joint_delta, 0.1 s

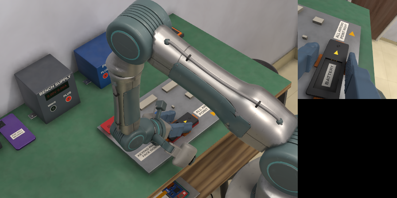R joints -6 58 115 -70 58 -10, 442 -155 40, -15 -82 -56, -99 15 4, 55. Torso joints 262. Camera -180 618 1173, 50 -50 -71, -77 -64 -9

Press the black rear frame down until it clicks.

R500491506502501497509
